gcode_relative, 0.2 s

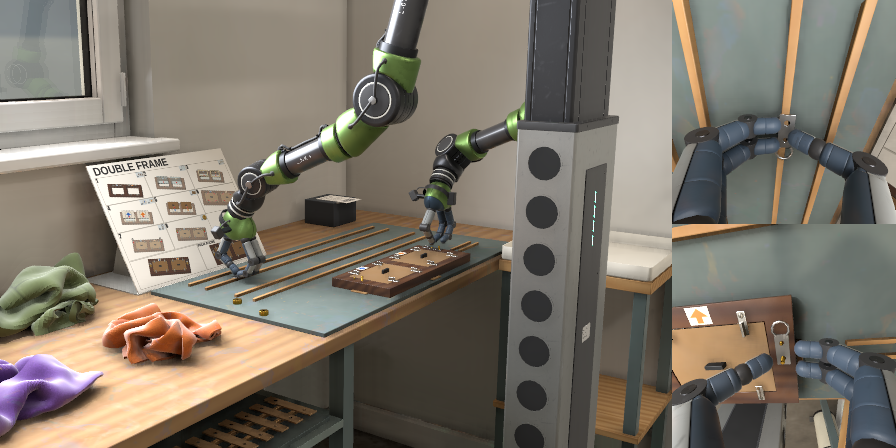R 262 -170 43, 0 7 -100, -1 -100 -7, 21, tips 0 -20 129, 12 18 130, -12 19 130. L 519 265 16, -4 0 -100, 100 0 -4, 7, tips 0 12 129, 12 -11 131, -12 -11 131. Base. Camera -673 1575 508, 57 -80 -21, -82 -58 0

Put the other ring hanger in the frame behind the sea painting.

T1 G91 G1 X0.1 Y-0.6 Z-0.4 A0.0 B0.0 C0.0 S21.6
T2 G91 G1 X0.3 Y-0.5 Z2.9 A0.0 B0.0 C0.0 S0.0
